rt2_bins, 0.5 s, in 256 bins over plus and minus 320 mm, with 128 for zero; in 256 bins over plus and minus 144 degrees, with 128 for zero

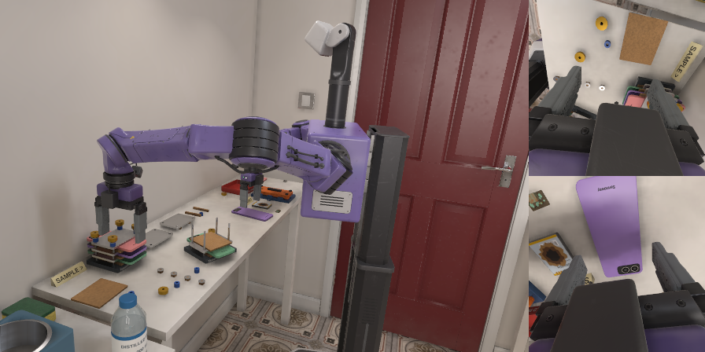R 334 -246 56, 0 0 -100, 36 93 0, 93. L 549 390 167, 0 0 -100, 98 -19 0, 94. Base. Camera 123 1192 566, 11 -96 -27, -99 -13 6

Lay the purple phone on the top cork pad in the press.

0 125 129 114 128 128 128 4 128 128 128 128 128 128 1 128 128 128
